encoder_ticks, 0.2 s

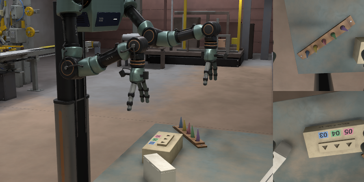R joints 2 9 113 10 -115 -86, 413 -273 1051, 0 0 -100, 0 100 0, 126, tips 0 -75 146, 12 74 147, -12 74 147. L joints 43 -17 60 -12 -104 99, 614 92 1104, 0 0 -100, 0 -100 0, 126, tips 0 75 145, 12 -74 147, -12 -74 147. Torso joints 945. Base. Camera 1018 -1546 1395, -42 88 -20, 90 43 0
2074,2151,3337,2162,738,1069,126,0,-75,146,12,74,147,-12,74,147,2540,1858,2731,1906,864,3169,126,0,75,145,12,-74,147,-12,-74,147,945,0,0,2048

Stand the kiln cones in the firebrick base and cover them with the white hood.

2074,2152,3336,2164,738,1070,126,0,-75,146,12,74,147,-12,74,147,2541,1857,2728,1905,864,3170,126,0,75,145,12,-74,147,-12,-74,147,945,0,0,2048
